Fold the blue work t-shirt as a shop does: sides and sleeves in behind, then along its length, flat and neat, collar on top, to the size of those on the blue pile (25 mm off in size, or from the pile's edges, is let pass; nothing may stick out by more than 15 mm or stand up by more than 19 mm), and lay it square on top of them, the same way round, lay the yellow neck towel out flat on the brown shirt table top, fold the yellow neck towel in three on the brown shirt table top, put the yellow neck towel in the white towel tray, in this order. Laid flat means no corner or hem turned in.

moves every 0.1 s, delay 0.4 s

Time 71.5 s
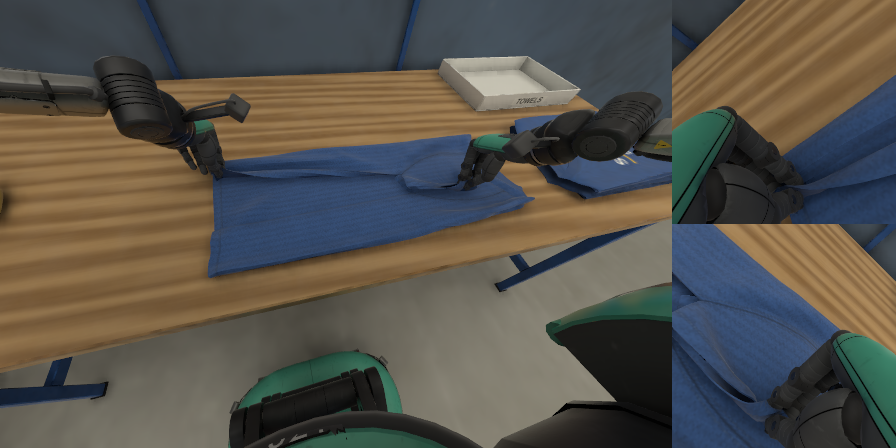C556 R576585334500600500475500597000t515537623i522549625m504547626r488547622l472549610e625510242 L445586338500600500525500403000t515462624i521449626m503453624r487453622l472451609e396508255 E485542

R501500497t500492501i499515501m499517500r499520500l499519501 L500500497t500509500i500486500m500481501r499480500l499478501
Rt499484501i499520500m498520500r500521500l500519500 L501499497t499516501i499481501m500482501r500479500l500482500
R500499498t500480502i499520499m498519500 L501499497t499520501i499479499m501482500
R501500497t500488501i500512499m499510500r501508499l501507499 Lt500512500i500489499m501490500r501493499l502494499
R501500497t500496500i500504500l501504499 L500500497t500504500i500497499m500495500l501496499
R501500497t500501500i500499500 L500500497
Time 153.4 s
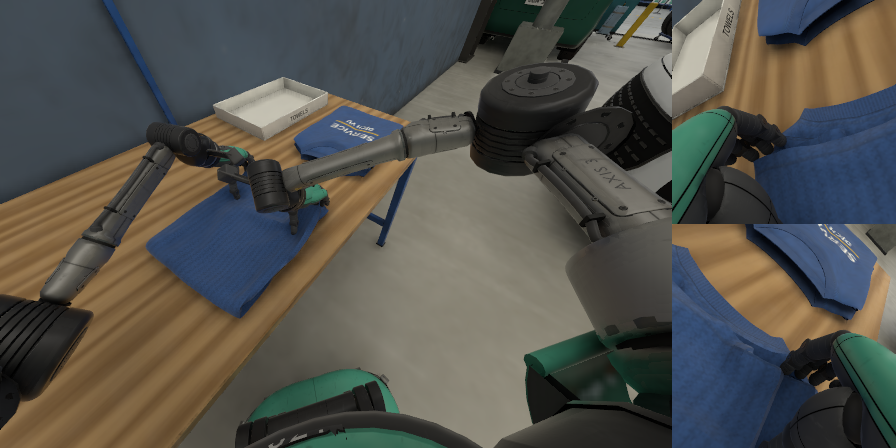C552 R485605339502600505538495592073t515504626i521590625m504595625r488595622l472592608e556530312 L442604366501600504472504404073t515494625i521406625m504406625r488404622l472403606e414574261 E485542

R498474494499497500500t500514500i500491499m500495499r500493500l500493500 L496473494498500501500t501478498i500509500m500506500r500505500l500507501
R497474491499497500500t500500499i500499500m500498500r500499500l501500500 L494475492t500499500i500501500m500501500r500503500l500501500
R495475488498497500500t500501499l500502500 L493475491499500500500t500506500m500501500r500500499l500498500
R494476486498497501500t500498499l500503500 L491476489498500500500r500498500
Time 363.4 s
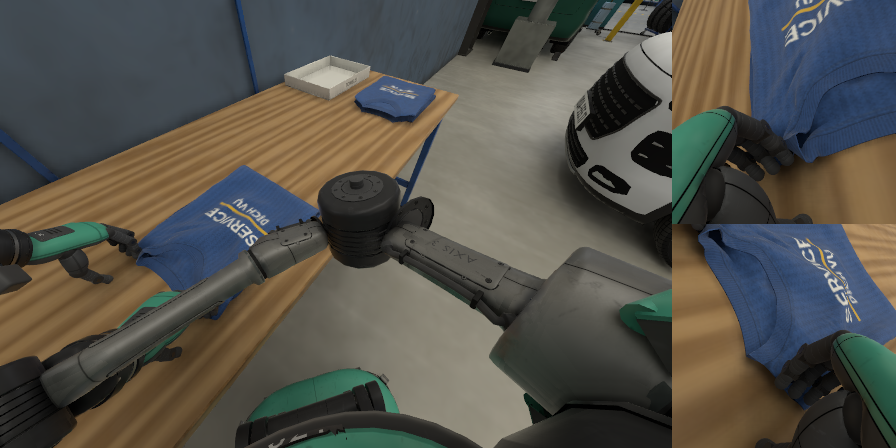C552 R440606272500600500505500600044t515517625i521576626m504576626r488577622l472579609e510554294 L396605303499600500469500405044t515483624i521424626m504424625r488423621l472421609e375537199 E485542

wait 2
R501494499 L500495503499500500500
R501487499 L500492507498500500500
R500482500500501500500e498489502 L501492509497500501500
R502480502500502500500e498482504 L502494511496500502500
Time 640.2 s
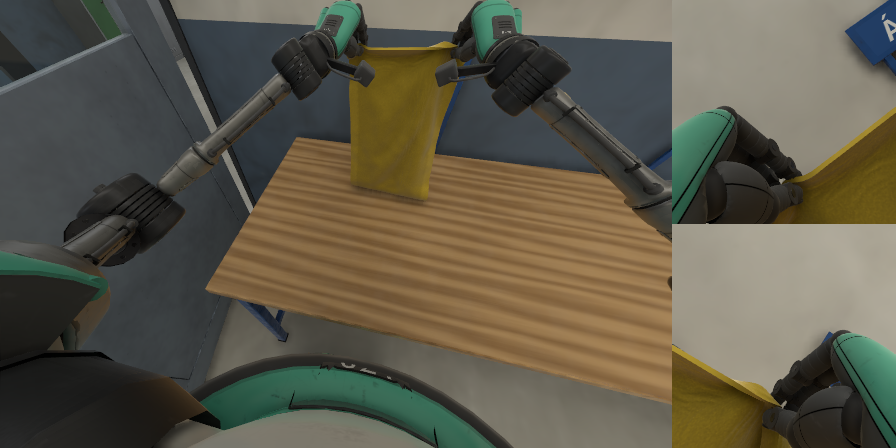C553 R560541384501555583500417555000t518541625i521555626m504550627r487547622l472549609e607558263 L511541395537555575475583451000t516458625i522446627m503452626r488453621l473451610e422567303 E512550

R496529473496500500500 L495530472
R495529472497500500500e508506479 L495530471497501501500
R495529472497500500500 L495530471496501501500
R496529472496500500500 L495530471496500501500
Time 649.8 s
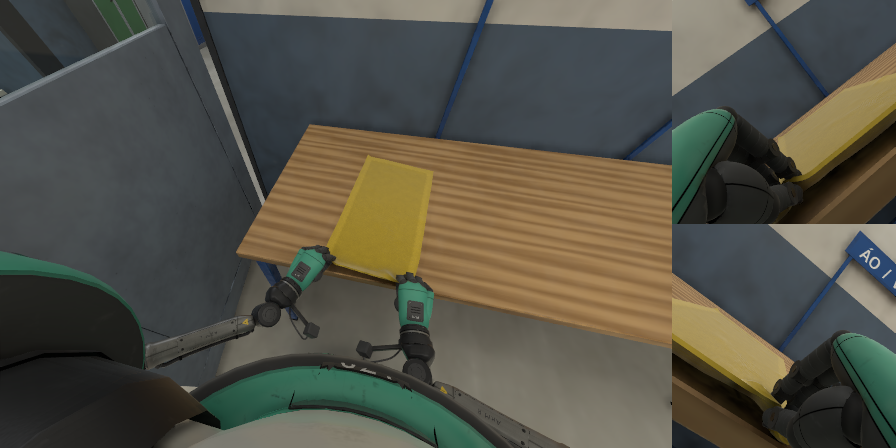C553 R541642308511571570511429570000t519541625i521555627m504549627r487547622l472549609e599591215 L494641326540571559460571442000t516458625i522446627m502452626r488453621l473451610e399588247 E512550

R505501509 L503501505499499500500
R505501508499499500500 L503501505499499500500
R505501507 L503501504
R505501506500499500500 L503501503500499499500
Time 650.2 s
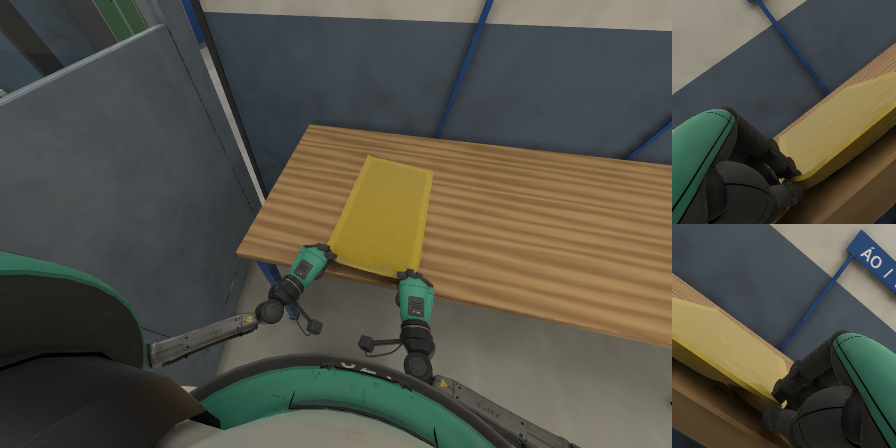C553 R542643311510570570511429569000t519541625i521555627m504549627r487547622l472549609e599591216 L495642328539570560461571441000t516458625i522446627m502452626r488453621l473451610e401590247 E512550

R503501505 L502501502
R502501502
hold
hold
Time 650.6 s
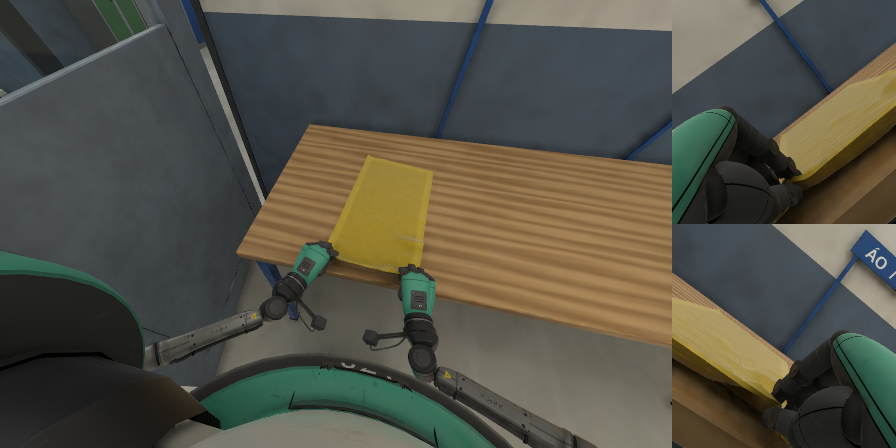C553 R544642314509571570510429570000t519541625i521555627m504549627r487547622l472549609e600590217 L496642330538571560462571441000t516458625i522446627m502452626r488453621l473451610e403591247 E512550

hold
R501502500t503541475i497473487 Lt505458475
Rt501529485i498483492m501495495r500507501l498506501 Lt503471485i498516493m502504496r499493501l498494501
Rt497501497i499505499m500513500r499516501l498518501 Lt500500497i499496498m501488500r499485501l497482501
Rt496479500i500517499m500522499r500524500l500525500 Lt498521499i499483499m500476499r499476501l499475500
Rt496474501i501517499r500518500 Lt497526500i498481499m501478499r500482500l501481499
Rt497475501i501515499m500518499r501509499 Lt498525501i498483499m501483499r501490499
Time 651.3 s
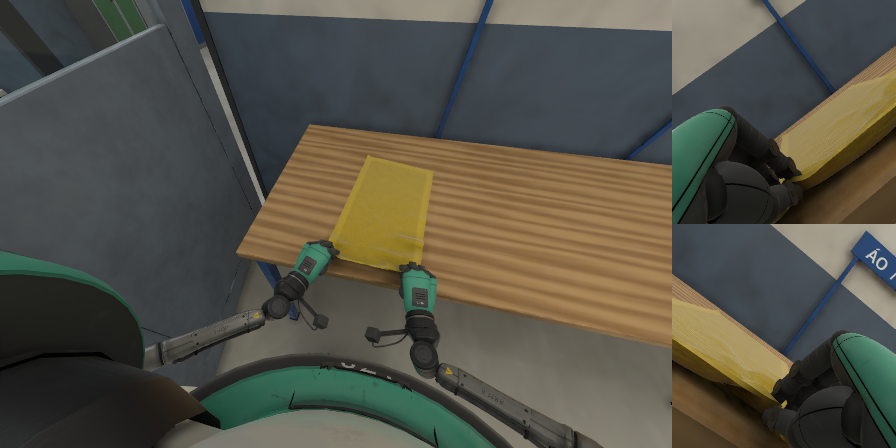C553 R544643315509570571509429570000t519541625i522555627m504549626r487547622l472549609e600590218 L497642331538570560463571441000t516458625i522446627m503452626r488453621l473451610e403591247 E512550

Ri500506500m500508500r501506499l501505499 Li499493499m501493500r501493499l501495499
Rt498482501i500500499m500503500 Lt499517502i500499500m500498501
Rt498481501i500498500 Lt499517502
Rt498480502 L501504498t499519502m500501500r500499500
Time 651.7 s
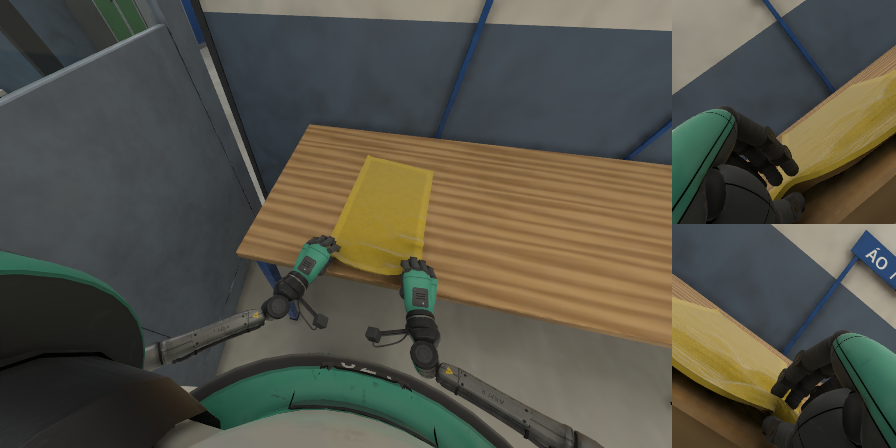C553 R545642316509570571509429569025t516531623i521572626m504569625r487570622l472574610e600590218 L496641331538570561463571441026t516470623i522428626m504429625r487430622l472427610e403591248 E512550

Rt498479502 Lt499520502i500501500
R499504497498499500500t498478502 L500504497498500501500t499521502
R499504496497499500500t498477502 L500504496t499522502
R499504496497500500500t499477501 L499503495497501501500t499523501
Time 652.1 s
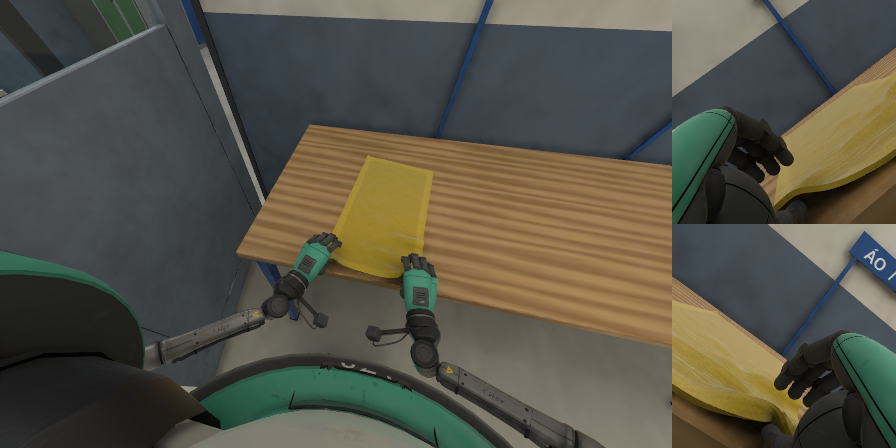C552 R545642316509570571509428569033t516527622i521574625m504575625r488575621l472577609e600590218 L497641332538570561463572441033t515473623i521425626m504425626r488425621l472424609e403591248 E512550

R499504495497500500500t499476501 L499503495497501502500t499524501
R499503495496500500500 L499503495497500502500t499523501
R499503495496500500500t499477501 L499503495497500502500t498523501
R499503495496500500500t499477501 L499503495497501501500
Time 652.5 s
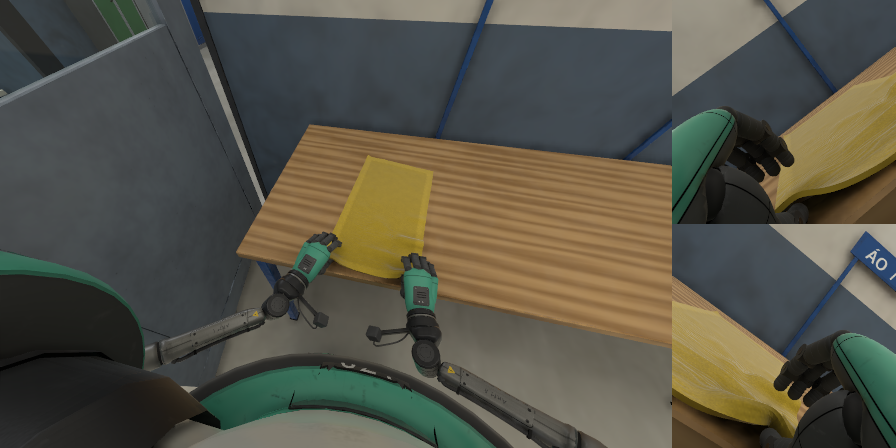C552 R545641315508571570509429570036t515524623i521574625m504575625r488575621l472577609e601589218 L496640331537570560463571440035t515475623i521426626m504426625r488425621l472423609e402591247 E512550

R499503494 L498503494497501501500t499522500
R498503494496499500500t498479500 L498503494496500502500t499521500
R498503494496499500500 L498502495496500502500
R499503495496500501500 L499502495497501502500t499518499
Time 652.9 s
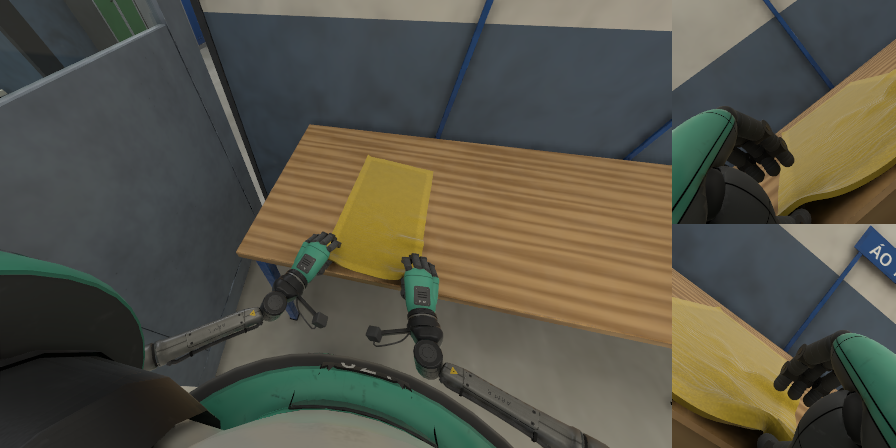C552 R544640314509573568510432573039t515520624i521574625m504575625r488575621l472577609e602589217 L496639330536573558461568438039t515480624i521426626m504426625r488425621l472423609e401590246 E512550

R499501495496500501500 L498501495497500502500
R500497494496500500500t499485499 L497497494496500502500t499514499
R500492493496500500500e508492500 L495492493496499502500t499511500
R502482495496500500500t501511500 L492484493496498502500t499505500
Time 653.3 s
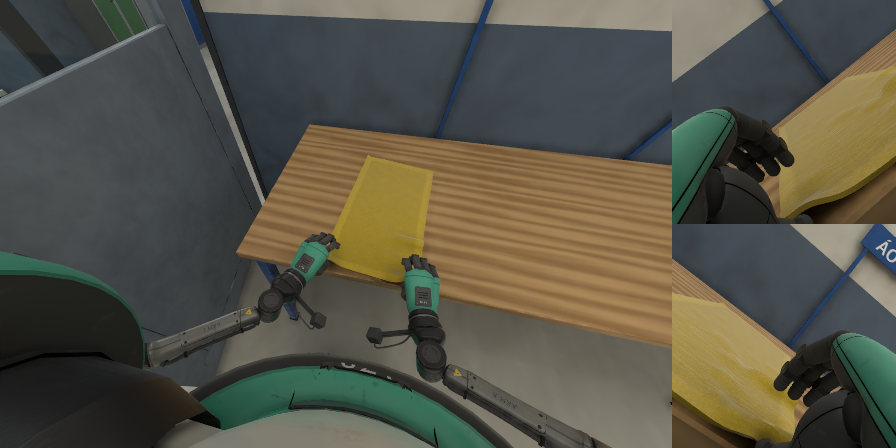C552 R544639312508576565509435575044t515516625i521574625m504574625r488575621l472577609e603588216 L495638329534576555460565436044t515485625i521426626m504426625r488425621l472423609e399589246 E512550

R503475496494500501500t501517500 L491476495495498502500t500491500
R505472498494500501500t501516500 L494473498495498503500t501485500e484481517
R506470501494500501500 L498471502495498503500t501486500
R509470506495500501500t500504500 L500471507495499503500t501491500
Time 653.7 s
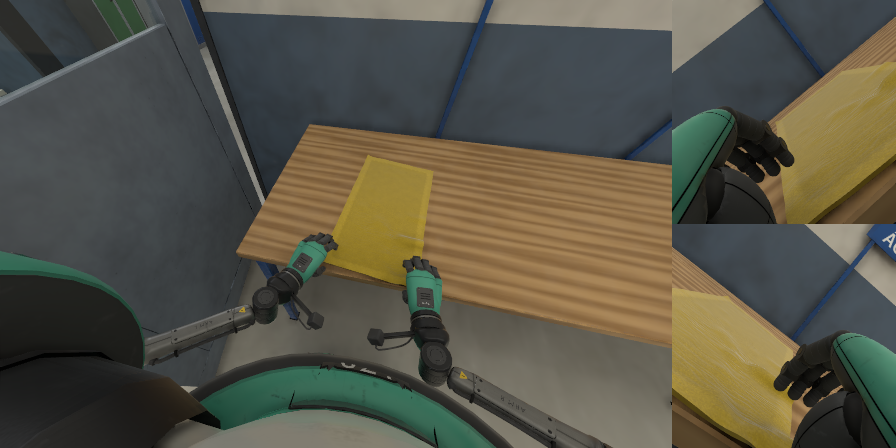C553 R544637310508579560510439579058t514501624i521574625m504574625r488575621l472577609e606585215 L493636326531580552458560432057t514498624i521426626m504426625r488425621l472423609e395585247 E512550

R512471509495500501500 L501472512495499503500
R514472513495500500500 L501473517496499502500
R516472517495501500500 L501473522496499502500
R517475520496501501500 L501476525496499502500
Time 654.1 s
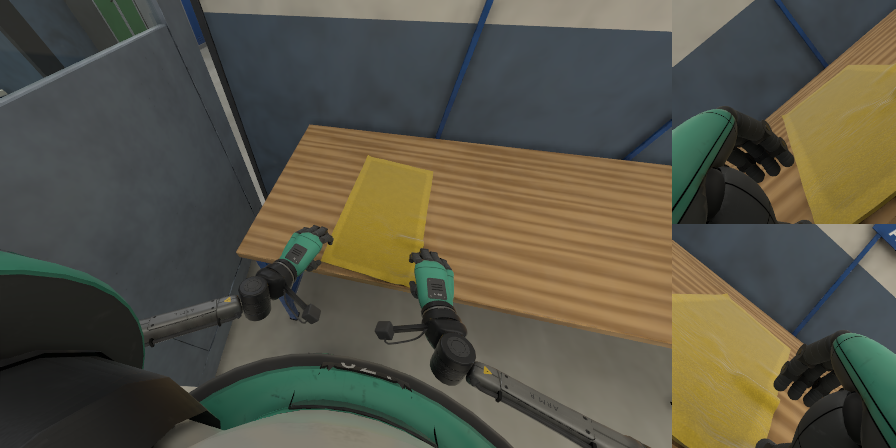C553 R547625309507585553511447584041t515518624i521574625m504574625r488575621l472577609e612579216 L490624326527584547458554427043t515484625i521426626m504426625r488425621l472423609e390577255 E512550

R516478520497500501500 L502479525497499502500
R513484517497500500500e507488511 L502484522498499501500
R510488513498501500500 L502489517498499501500
R506494507 L501494509
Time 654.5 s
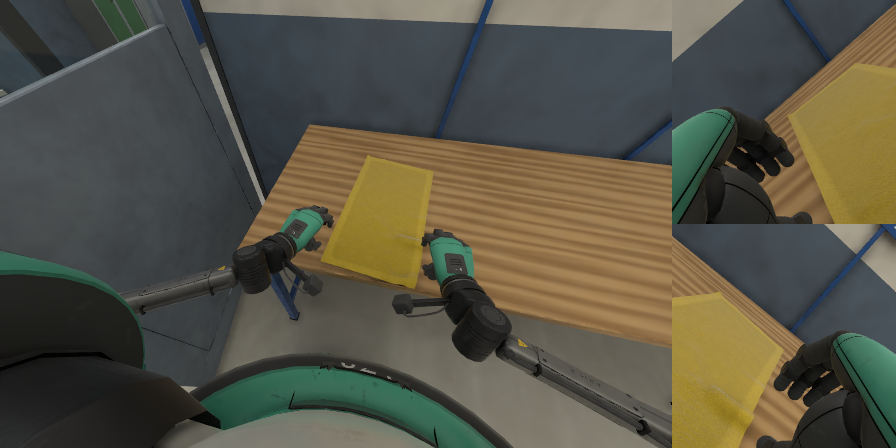C552 R553613315507588547512453587040t515519624i521574625m504574625r488575621l472577609e616573220 L491613333523588542457547423040t515481625i521426626m504426625r488425621l472423609e390574264 E512550

R502498502
hold
hold
hold
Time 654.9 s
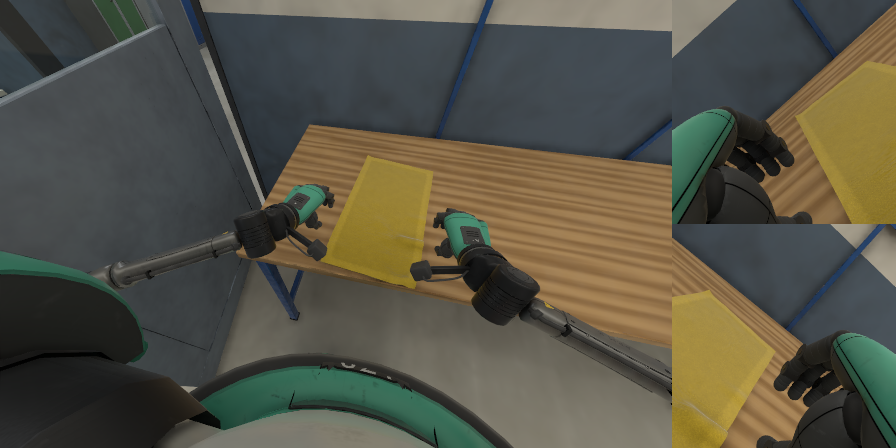C553 R558607322506590543513456589040t515519624i521574625m504574625r488575621l472577609e618569223 L491607342521590539458544421040t515481625i521426626m504426625r488425621l472423609e392574270 E512550

hold
R499500501
L499501500
hold
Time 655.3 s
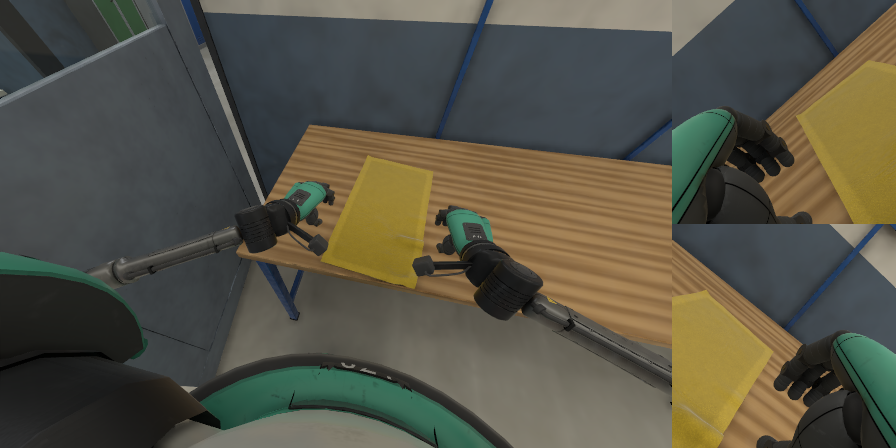C553 R559607322506590544513456589040t515519624i521574625m504574625r488575621l472577609e618569223 L491607342521590539458544421040t515481625i521426626m504426625r488425621l472423609e392574270 E512550

hold
hold
R500501507499499500500 L503500507
R500501516 L506501514499500501500
R501502526498499501500 L509502523498500501500
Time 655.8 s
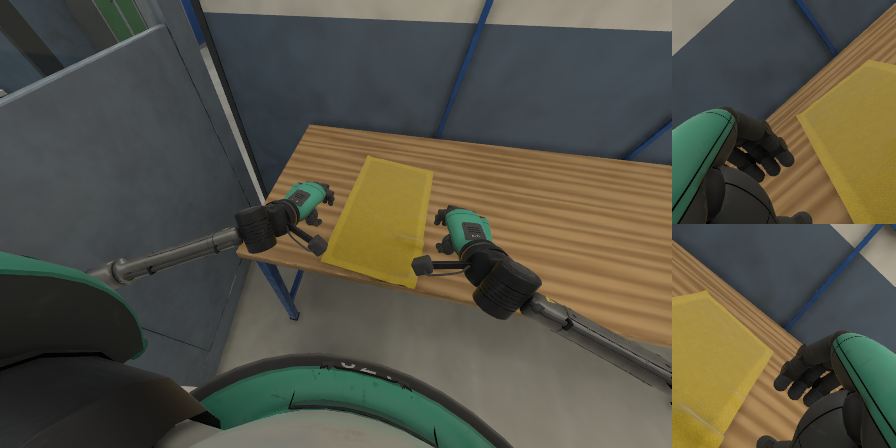C553 R558607322506590544513456589040t515519624i521574625m504574625r488575621l472577609e618569224 L491607342521590539458544421040t515481625i521426626m504426625r488425621l472423609e392574269 E512550

R501502533497498501500 L512502529497500501500
R501502539497497500500 L514502534497499501500
R501502542497497500500 L515502537497499502500e525505526
R501502544497498501500 L515502539498499502500e526502527
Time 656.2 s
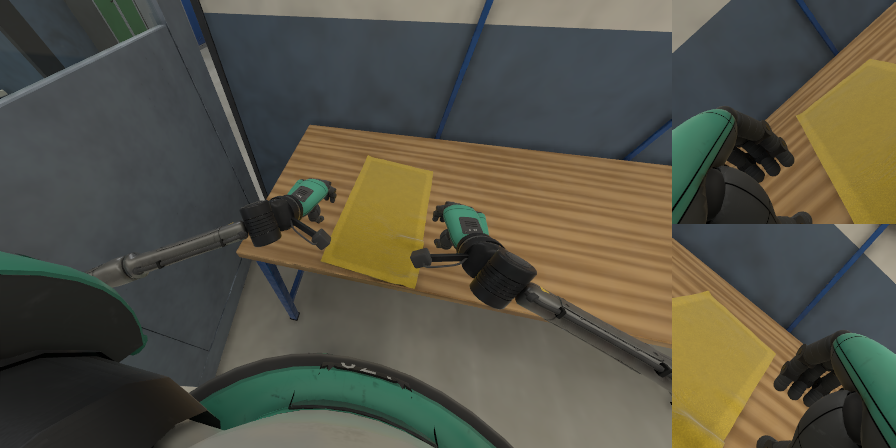C552 R558608329506591542512458590040t515519624i521574625m504574625r488575621l472577609e616572228 L493608347520591537457542420040t515481625i521426626m504426625r488425621l472423609e396576273 E512550

R501502544497498501500 L515502539498499501500
R501502544497497500500e486499533 L515503539497499501500
R501502544497497500500e485496533 L515503538497499501500
R501502541497498500500e485496530 L514502535498499502500
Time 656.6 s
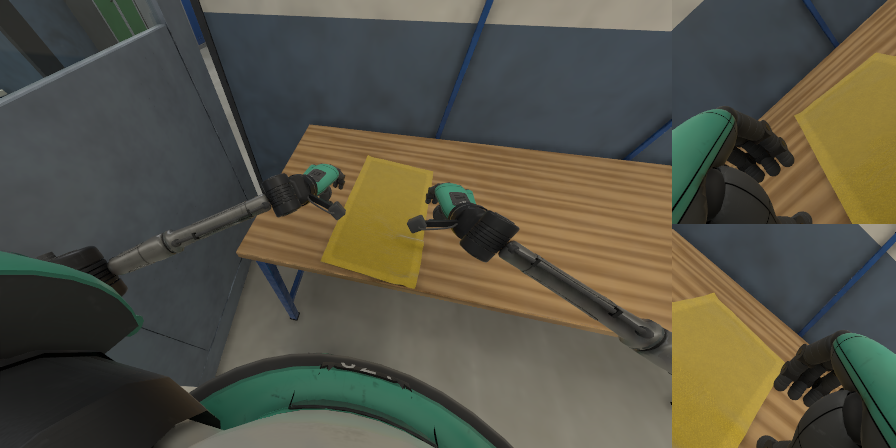C553 R559609346504593537509462592040t515519624i521574625m504574625r488575621l472577609e611575240 L499609363517593534457538418040t515481625i521426626m504426625r488425621l472423609e406578284 E512550

R501502536498498500500 L512502531498499501500
R501502527499498500500 L509502524
R501500519499499501500 L506501517499500501500
R500500510 L503500509
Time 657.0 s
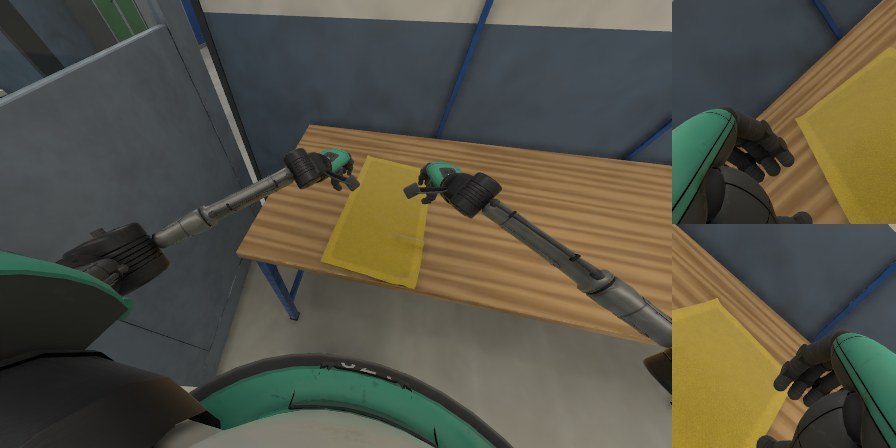C553 R559610364502595533505467594040t515519624i521574625m504574625r488575621l472577609e604574254 L505610379515594529458533416040t515481625i521426626m504426625r488425621l472423609e419578294 E512550

hold
hold
hold
hold
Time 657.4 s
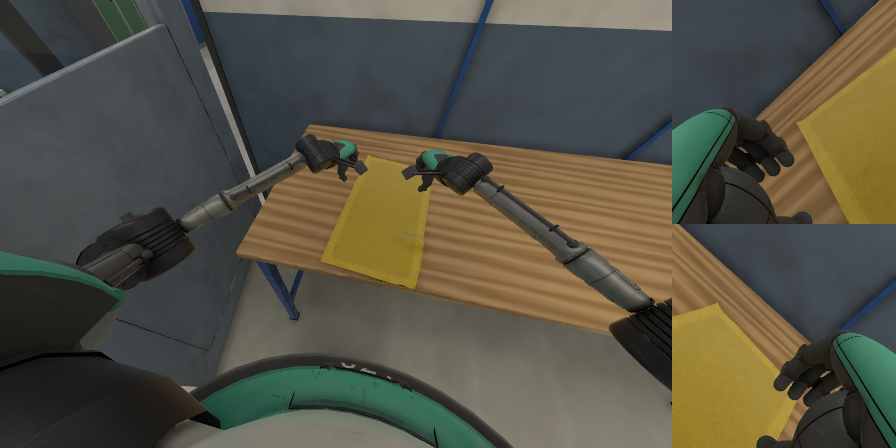C553 R559611373501595530504470595040t515519624i521574625m504574625r488575621l472577609e600573260 L508611387513595527457530415040t515481625i521426626m504426625r488425621l472423609e426576298 E512550

hold
R500499500
Re502501501 L500499500e499502501
Le498505502
hold
R500498500e503507502 Le498507503
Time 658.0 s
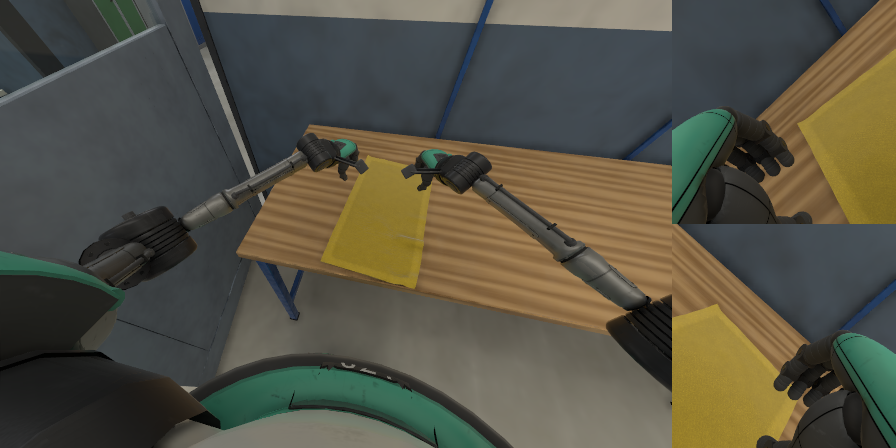C553 R559611373501595531504469595040t515519624i521574625m504574625r488575621l472577609e600573260 L508611387513595527458531415040t515481625i521426626m504426625r488425621l472423609e426576298 E512550

Re504509502 L500497500e498510504
Re504513503 L500500499500500500500e497513505
Re505511504 Le497512505
R500498500e505513504 Le498513506
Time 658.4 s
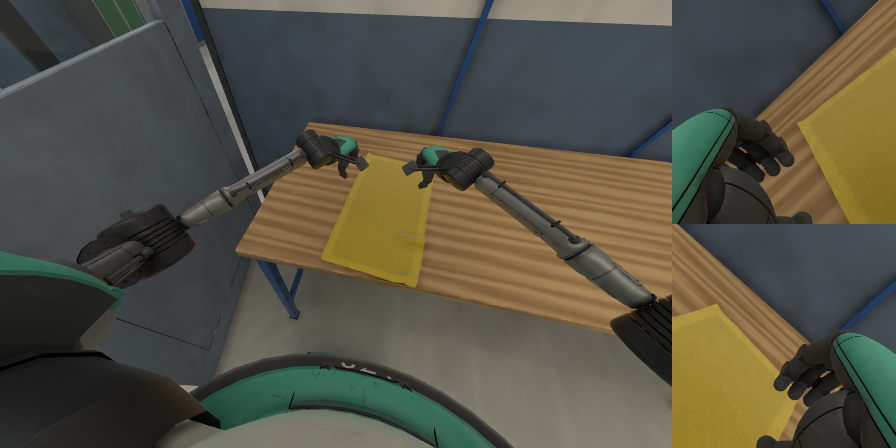C553 R559608373501595531504469595040t515519624i521574625m504574625r488575621l472577609e601572260 L508608386513595527458531415040t515481625i521426626m504426625r488425621l472423609e425576298 E512550

Re505514505 Le498514507
Re505515505 Le498515507
Re505515506 L500498500e498516508
Re505516506 Le498516509
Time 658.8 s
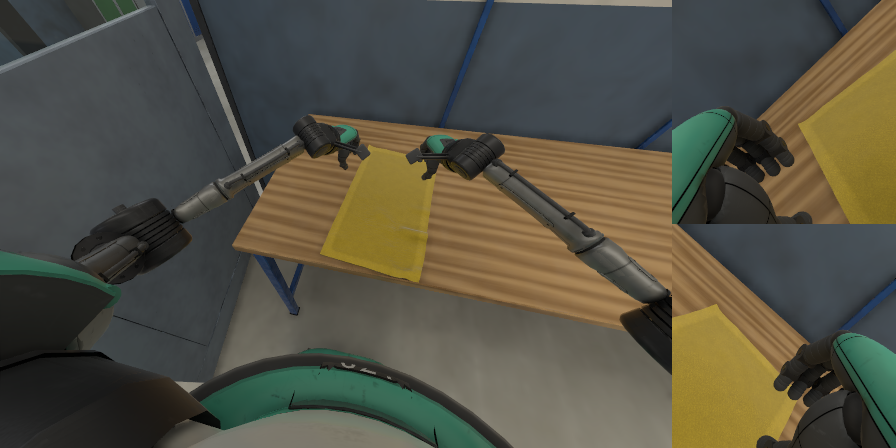C554 R559601371501595531504469595040t515519624i521574625m504574625r488575621l472577609e602571260 L508601384514595528458531415040t515481625i521426626m504426625r488425621l472423609e424574298 E512550

R500499499e505516507 Le499517509
Re505516507 Le499517509
Re504517508 Le499517509
Re504517508 Le500517510
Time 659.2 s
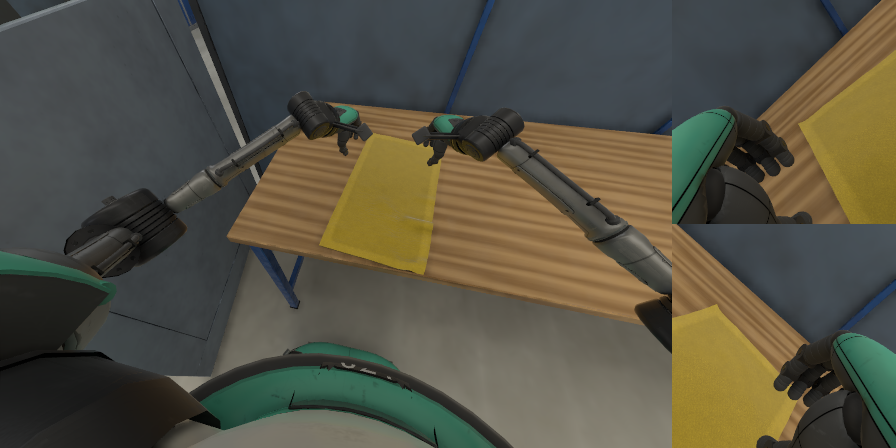C556 R558591368501595531504469595040t515519624i521574625m504574625r488575621l472577609e604568259 L507591381514595528458531415040t515481625i521426626m504426625r488425621l472423609e422572298 E512550

Re504517509 Le500517510
Re504517509 Le501517511
Re503517510 Le501517511
Re503517510 Le502517511
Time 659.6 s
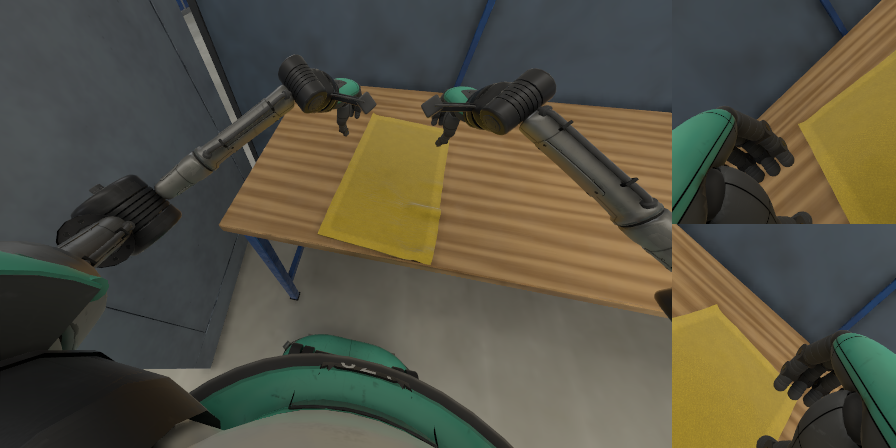C558 R557581363501595531504469595040t515519624i521574625m504574625r488575621l472577609e605565259 L506581377514595528458531415040t515481625i521426626m504426625r488425621l472423609e421569298 E512550

Re503516511 Le502517511
R500500499e503517511 L500500500e502517512
Re503517512 Le502517513
Re502516512 Le503516512
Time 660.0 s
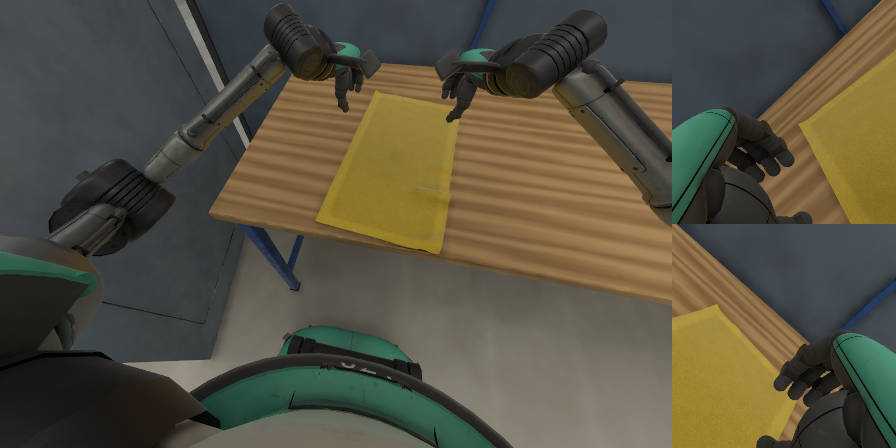C560 R556570359501595531504469595040t515519624i521574625m504574625r488575621l472577609e605561258 L505570372514595528458531415040t515481625i521426626m504426625r488425621l472423609e420565298 E512550

Re501513510 L500500500e503512510
R499500500e500510508 Le502509508
Re500508506 Le502507506
L500501500
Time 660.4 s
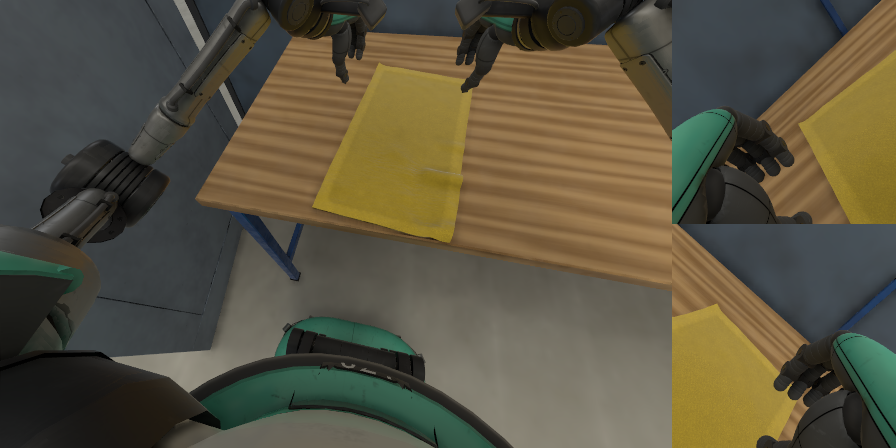C563 R555559354501595531504469595040t515519624i521574625m504574625r488575621l472577609e605557258 L503559367513595528458531415040t515481625i521426626m504426625r488425621l472423609e420561298 E512550

R500501500e501504503 Le501505503
Re501503502
hold
hold
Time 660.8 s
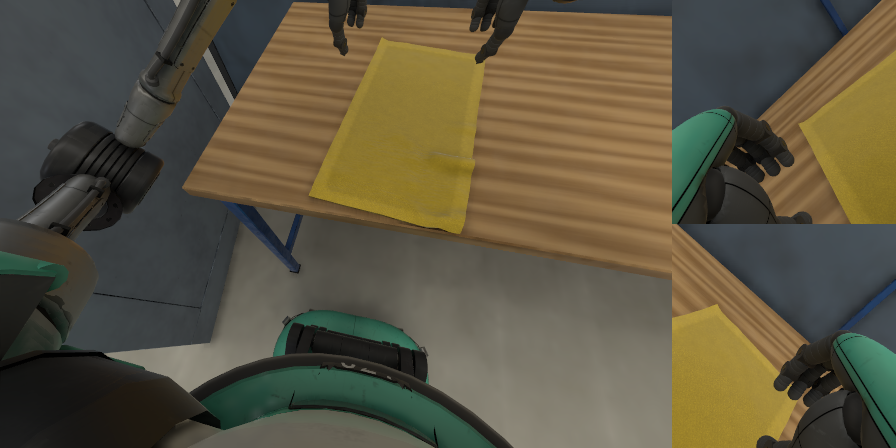C565 R554552351501595531503469595040t515519624i521574625m504574625r488575621l472577609e605554258 L503552365513595528458531415040t515481625i521426626m504426625r488425621l472423609e420557298 E512550

hold
hold
R500501500
B501500499
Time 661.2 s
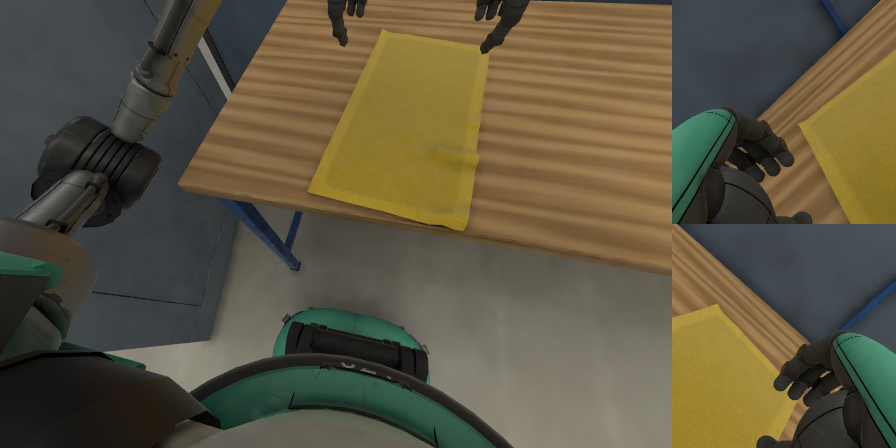C565 R554550351501595531503469595040t515519624i521574625m504574625r488575621l472577609e605553258 L503550364513595528458531415040t515481625i521426626m504426625r488425621l472423609e420557298 E512550

B506501497
B514503493
B521505488
B526506485
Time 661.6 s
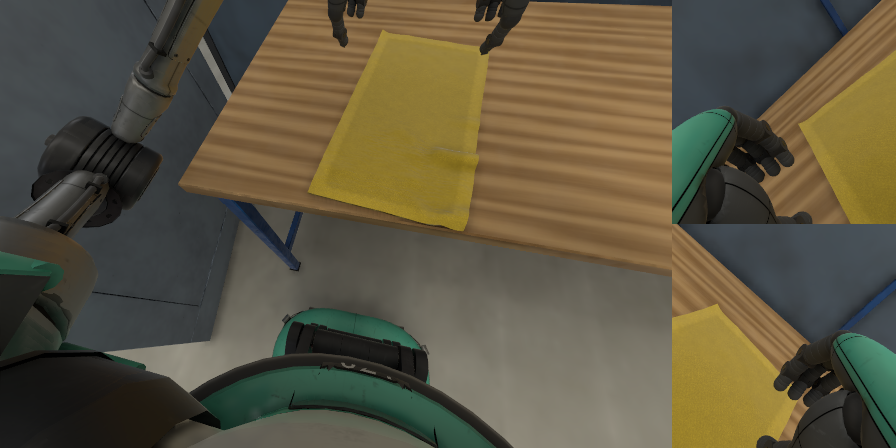C565 R554551351501595531503469595040t515519624i521574625m504574625r488575621l472577609e605553259 L503551364513595528458531415040t515481625i521426626m504426625r488425621l472423609e421557298 E512550

B530506483
B533506482
B533506482
B531506483
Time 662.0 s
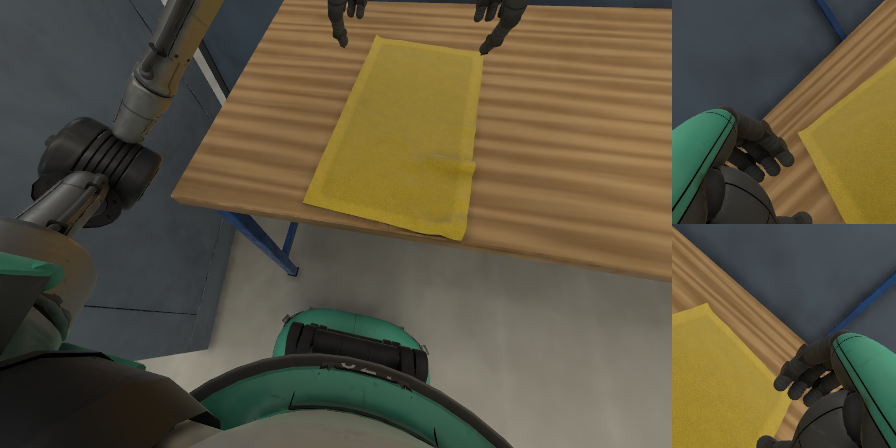C565 R554551351501595531503469595040t515519624i521574625m504574625r488575621l472577609e605553258 L503551364513595528458531415040t515481625i521426626m504426625r488425621l472423609e421557298 E512550

B527506484
B522505487
B515503491
B508502496
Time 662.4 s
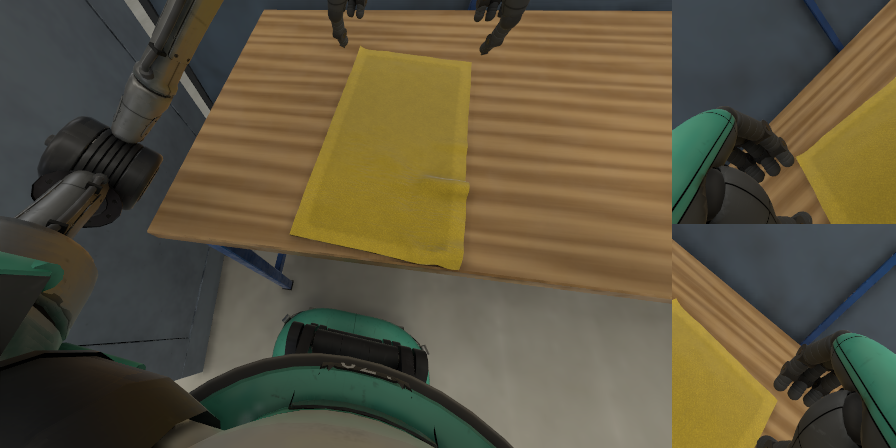C565 R554551351501595531503469595040t515519624i521574625m504574625r488575621l472577609e605553258 L503551364513595528458531414040t515481625i521426626m504426625r488425621l472423609e420557297 E512550

hold
hold
hold
hold
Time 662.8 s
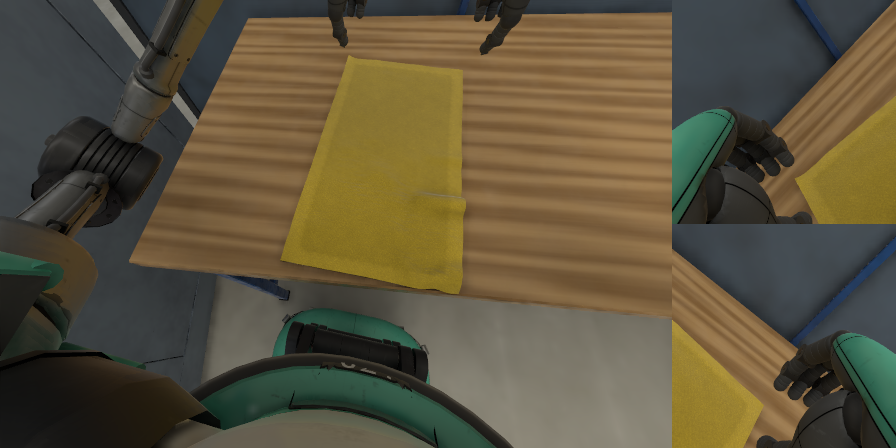C566 R554551351500595531503469595040t515519624i521574625m504574625r488575621l472577609e605553258 L503551364513595528458531414040t515481625i521426626m504426625r488425621l472423609e420557297 E512550

hold
hold
hold
R500500500 L500500500
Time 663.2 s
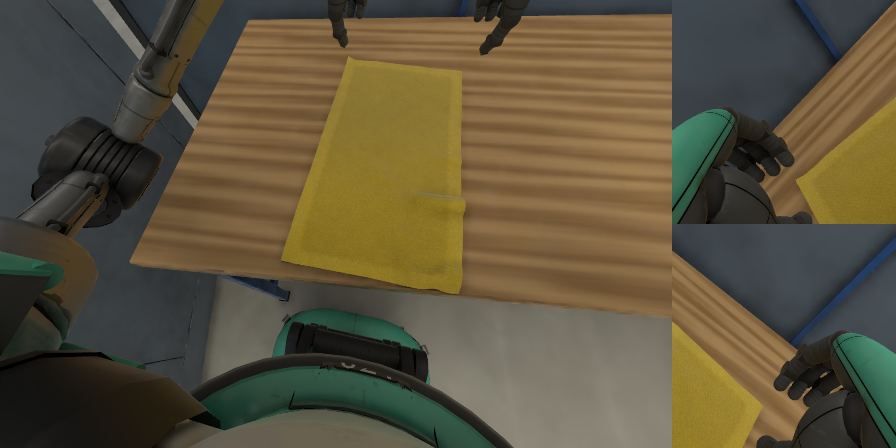C565 R554551351501595531503469595040t515519624i521574625m504574625r488575621l472577609e605553259 L503551364513595528458531415040t515481625i521426626m504426625r488425621l472423609e420557298 E512550

R501501505 L501501505
R502503511499500500500 L502503512499499500500
R503506517 L504506519499499501500
R503509521498501500500 L505509524499499501500
R504511524498501500500 L505512526498498501500
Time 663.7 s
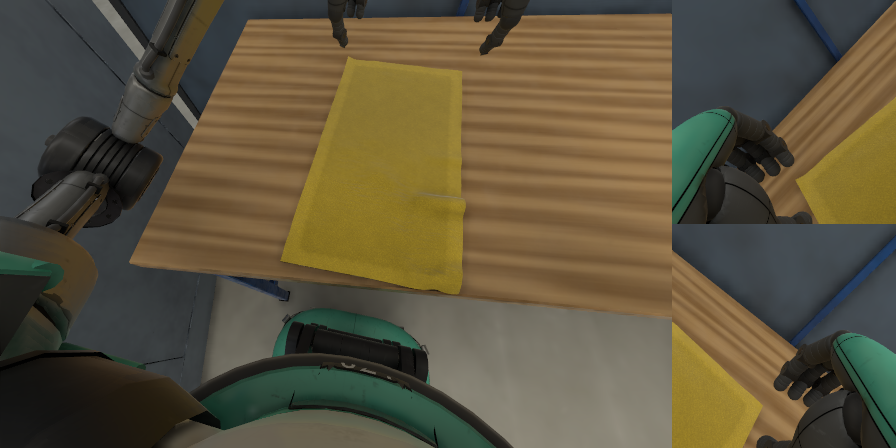C565 R554551352501595531503469595040t515519624i521574625m504574625r488575621l472577609e605553259 L503551365513595528458531415040t515481625i521426626m504426625r488425621l472423609e421557298 E512550

R504513525498501500500 L505514527498498501500
R505516525498501500500 L505516527498498501500
R505517524498501500500 L505517525498498501500
R504518521498501500500 L505518523499498501500
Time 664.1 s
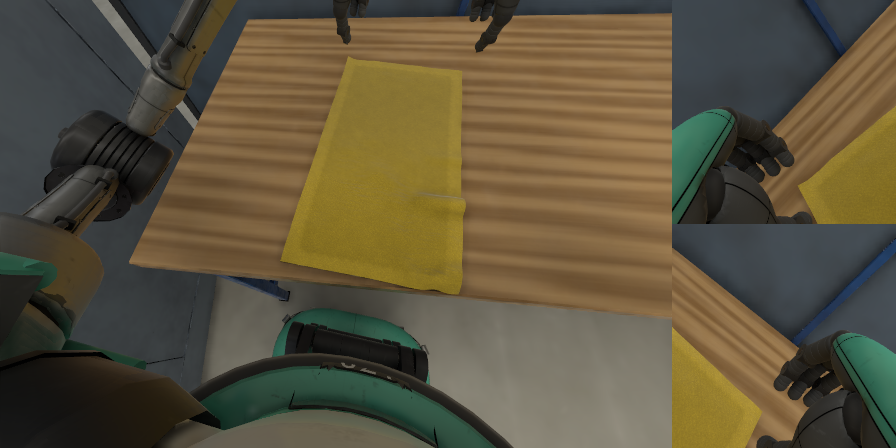C565 R555555360501596528504472596040t515519624i521574625m504574625r488575621l472577609e601553263 L505555374512596525460528413040t515481625i521426626m504426625r488425621l472423609e426556300 E512550

R504519519498501500500 L504518522499498500500
R504520518499501500500 L504519520498498500500
R503520518499501500500 L504520518498498501500
R504522516498501500500 L504522516499498501500
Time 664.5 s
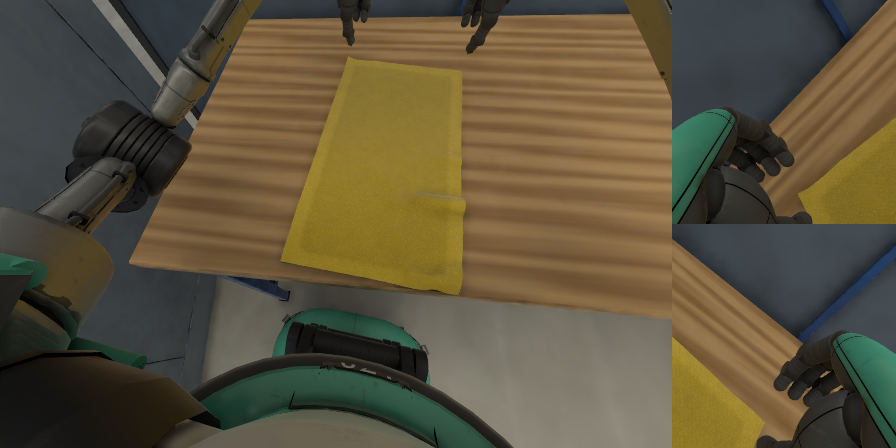C565 R557562370501597524505476597040t515519624i521574625m504574625r488575621l472577609e596553267 L507562385509597522462524411040t515481625i521426626m504426625r488425621l472423609e433555302 E512550

R503523515499501500500 L503522514
R502523511 L503522511500499500500
R502522508 L501521508
R501518504e499503499 L501517504
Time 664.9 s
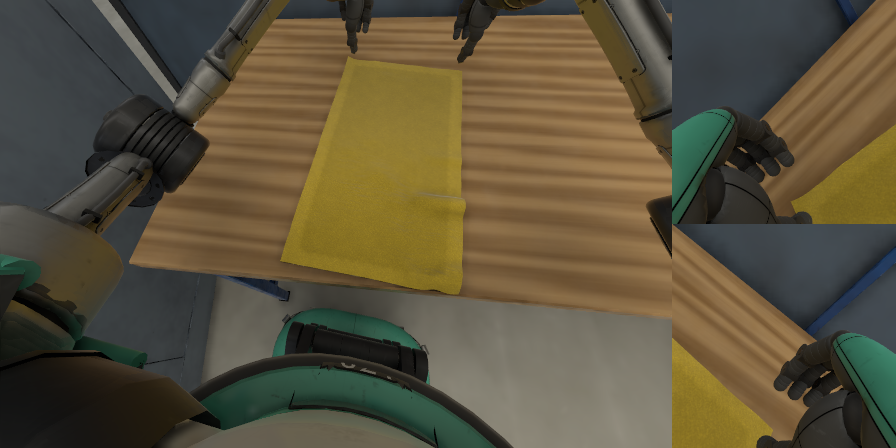C565 R559571378501598521507479598040t515519624i521574625m504574625r488575621l472577609e591554270 L508571393508598520464521409040t515481625i521426626m504426625r488425621l472423609e439555303 E512550

R500513501 L500512501
R500506499 L500506499
hold
hold
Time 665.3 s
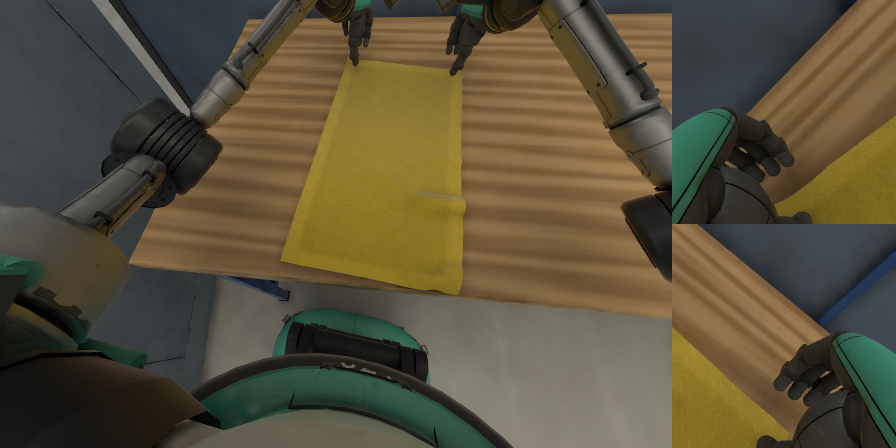C565 R559581382501598521507479598040t515519624i521574625m504574625r488575621l472577609e589556270 L509580397508598519465521409040t515481625i521426626m504426625r488425621l472423609e442556303 E512550

hold
R500501500 Lt500501500
R500503500
hold
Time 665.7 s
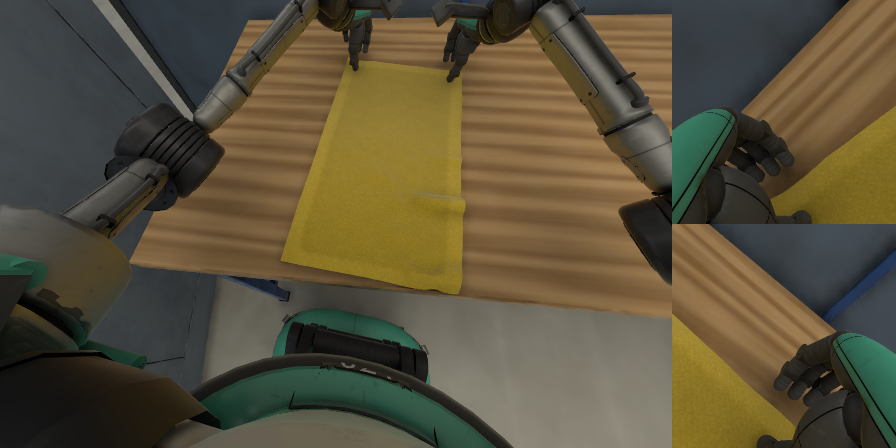C565 R559583382502598521507479597040t515520624i521574625m504574625r488575621l472577609e589557270 L509581397508598520465521409039t515480624i521426626m504426625r488425621l472423609e442557302 E512550

Rt501499500 Lt500502500
hold
hold
Rt501498500
L500501500
Lt500503500
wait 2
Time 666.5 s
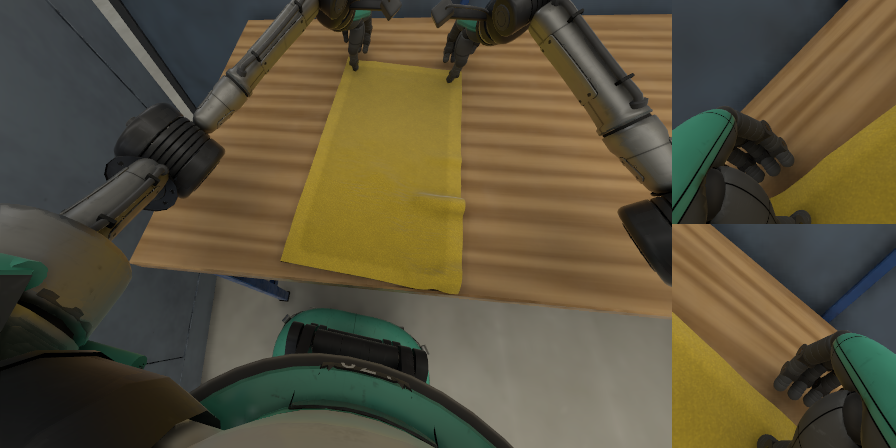C565 R560583382502598521507479597040t515520624i521574625m504574625r488575621l472577609e589557270 L509582397508598520465521409039t515480624i521426626m504426625r488425621l472423609e442557303 E512550

R500501502t501498501 L500502501t500503501
R501501503 L500502502
R501501505 L501502503t500503501
R501502507 L501503505
R502502509t500501500 L501503506
R503502510 L501503506
R502502510 L501503506t500499500
R502502510t499502500 L501503507
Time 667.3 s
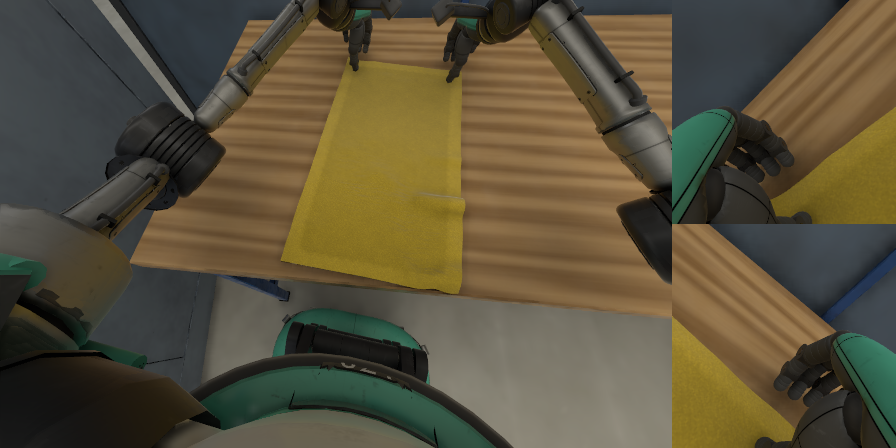C565 R560583383501598521507479597042t516517625i521574625m504574625r488575621l472577609e588556272 L509581398508598519465521409041t515482625i521426626m504426625r488425621l472423609e444556303 E512550

R502502509 L501503506t500498500
R502502508t499503500 L501503505t500498500
R502502506 L501503504t500497500
R502501504 L500503504
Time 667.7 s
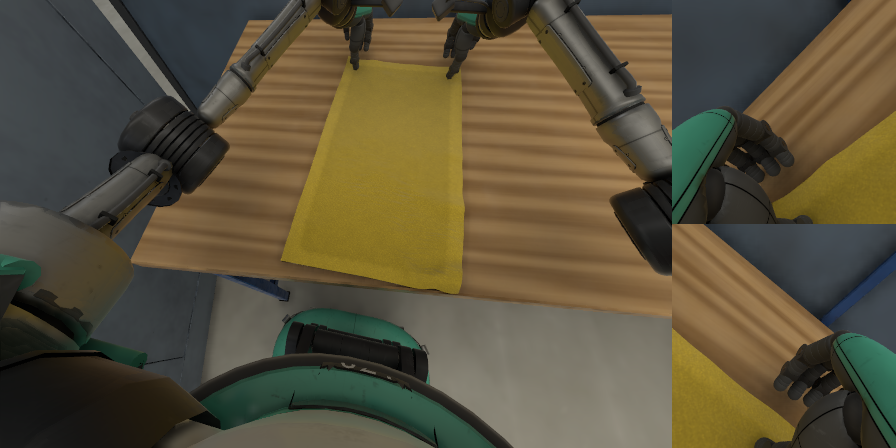C565 R561583387501598521507479598042t516517625i521574625m504574625r488575621l472577609e585554274 L510581400508598519465521409043t515484625i521426626m504426625r488425621l472423609e446555304 E512550

R501498503 L500500502t501497500
R500494502 L500496502
R500487502 L500488502t501498499
R500481501 L500480502
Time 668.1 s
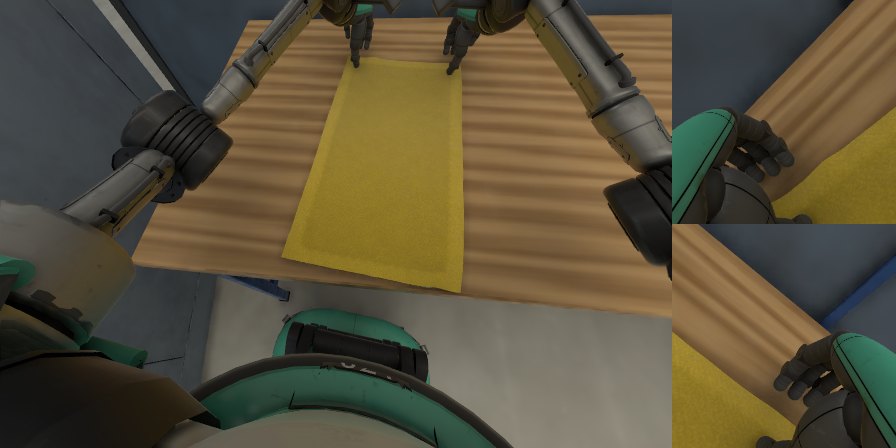C565 R561583389501598521507479598040t515519625i521574625m504574625r488575621l472577609e584553275 L510581402508598519465521409041t514482625i521426626m504426625r488425621l472423609e447554304 E512550

R500479501t500499500 L500478501t500501500
R500483500 L500483501
R500491500 L501491501
L501497500
